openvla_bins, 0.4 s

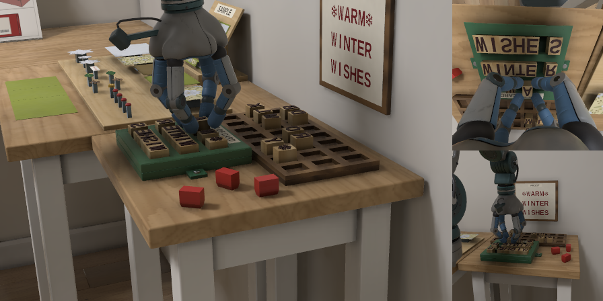R -41 -50 1032, 12 93 35, 39 -37 84, 28, tips 0 -24 157, 23 0 157, 0 23 157, -24 0 157. Base. Camera 337, -4 -94 -33

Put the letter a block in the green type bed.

128 130 129 128 128 128 21 128 128 128 129 128 129 128 128 128 128 128 128 128 128 128
